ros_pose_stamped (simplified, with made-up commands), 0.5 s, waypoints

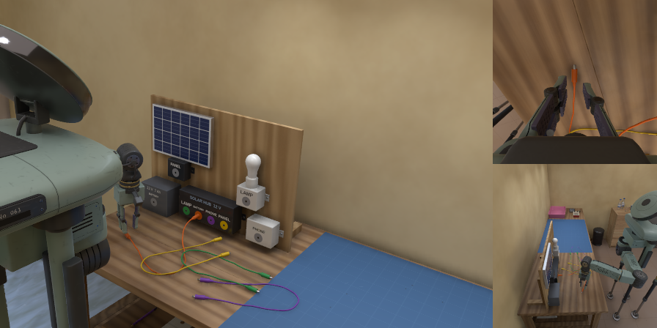R 607 251 56, 3 8 -100, 93 -36 0, 28. Base. Camera -329 -792 809, 79 50 -36, 56 -83 6
pose: {position: {x: 0.6074, y: 0.2509, z: 0.0559}, orientation: {x: -0.825, y: -0.564, z: -0.036, w: 0.025}}
gripper: {position: 0.0282}
base: {forward: 0.0000, left: 0.0000, turn_left: 0.000}

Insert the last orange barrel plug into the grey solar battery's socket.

pose: {position: {x: 0.6074, y: 0.2509, z: 0.0202}, orientation: {x: -0.827, y: -0.560, z: -0.036, w: 0.025}}
